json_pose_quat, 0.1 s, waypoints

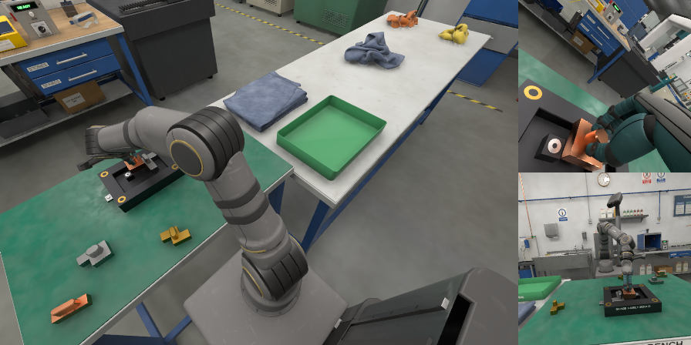R 599 70 79, 8 -5 -100, 92 -37 9, 12, tips 14 24 105, 21 49 106, 5 49 105. Base. Camera -6 107 598, 44 -43 -79, -70 -71 0
{"arm": {"position": [0.599, 0.070, 0.079], "rotation": [0.042, 0.827, 0.560, 0.021], "gripper": 0.012, "thumb": [0.014, 0.024, 0.105], "index": [0.021, 0.049, 0.106], "middle": [0.005, 0.049, 0.105]}, "base": [0.000, 0.000, 0.000]}

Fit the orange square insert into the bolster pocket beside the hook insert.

{"arm": {"position": [0.599, 0.070, 0.073], "rotation": [0.040, 0.826, 0.562, 0.020], "gripper": 0.000, "thumb": [0.017, 0.046, 0.097], "index": [0.017, 0.034, 0.100], "middle": [0.005, 0.042, 0.102]}}
